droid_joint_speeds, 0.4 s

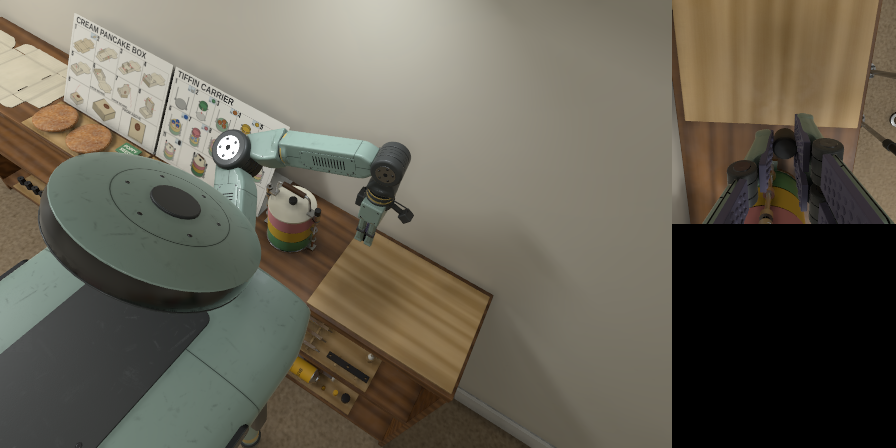R joints -42 109 60 114 60 107 5, 576 -131 224, 1 -1 -100, -100 -5 0, 16. Torso joints 552. Base. Camera -34 -275 1037, 57 21 -79, 52 -84 15

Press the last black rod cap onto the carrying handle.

[-0.65, 0.04, -0.12, 0.01, -0.11, 0.07, 0.57, 0.93, 0.000, 0.000, 0.000, 0.000]
